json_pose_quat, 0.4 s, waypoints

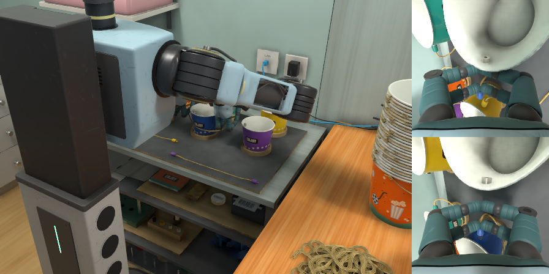R 513 -96 76, 53 -4 -85, -85 -8 -53, 0, tips 19 -4 110, 19 7 111, -19 7 110, -19 -7 110. L 511 81 84, 56 3 -83, -83 -4 -56, 0, tips 19 5 110, 19 -6 110, -19 -7 109, -19 7 109. Base. Camera -578 -630 707, 75 44 -50, 51 -86 1
{"right": {"position": [0.513, -0.096, 0.076], "rotation": [0.175, -0.702, 0.657, -0.215], "gripper": 0.000, "thumb": [0.019, -0.004, 0.110], "index": [0.019, 0.007, 0.111], "middle": [-0.019, 0.007, 0.110], "ring": [-0.019, -0.007, 0.110]}, "left": {"position": [0.511, 0.081, 0.084], "rotation": [0.211, -0.694, 0.658, -0.201], "gripper": 0.000, "thumb": [0.019, 0.005, 0.110], "index": [0.019, -0.006, 0.110], "middle": [-0.019, -0.007, 0.109], "ring": [-0.019, 0.007, 0.109]}, "base": [0.000, 0.000, 0.000]}

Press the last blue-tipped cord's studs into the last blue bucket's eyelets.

{"right": {"position": [0.512, -0.094, 0.075], "thumb": [0.019, 0.001, 0.107], "index": [0.019, 0.000, 0.106], "middle": [-0.019, 0.002, 0.107], "ring": [-0.019, -0.002, 0.107]}, "left": {"position": [0.511, 0.079, 0.083], "thumb": [0.019, 0.001, 0.107], "index": [0.019, -0.001, 0.107], "middle": [-0.019, -0.003, 0.107], "ring": [-0.019, 0.003, 0.107]}}
